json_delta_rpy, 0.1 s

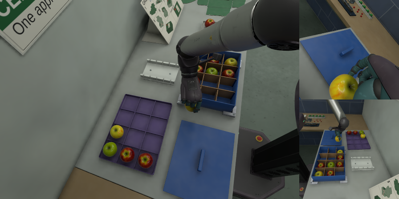R 460 39 142, 0 1 -100, -42 91 1, 37, tips 14 11 124, 15 80 125, 6 45 62, -10 43 56, -22 42 51. Base. Camera 451 376 770, 27 -42 -87, -94 -33 -13

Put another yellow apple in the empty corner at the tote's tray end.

{"arm": {"position": {"x": -18.4, "y": -15.8, "z": -0.4}, "rotation": {"roll": 0.0, "pitch": 0.1, "yaw": 3.0}, "grip": 0.23}}
